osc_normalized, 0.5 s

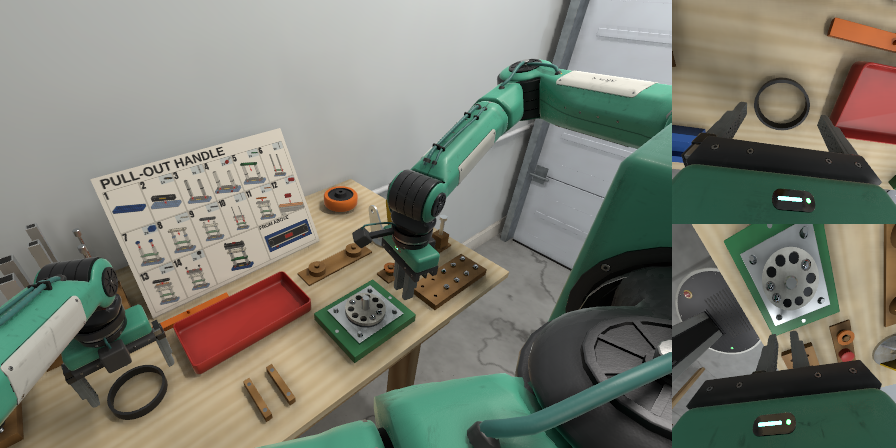R 422 -17 81, 1 0 -100, 97 -25 1, 19. L 595 445 47, 0 -1 -100, -4 -100 1, 106. Base. Camera 103 403 598, 64 -51 -58, -64 -77 -2

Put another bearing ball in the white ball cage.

[-0.106, -0.610, -0.136, -0.011, 0.003, 0.002, 0.57, 0.000, 0.000, 0.000, 0.000, 0.000, 0.000, -0.92, 0.000, 0.000, 0.000]
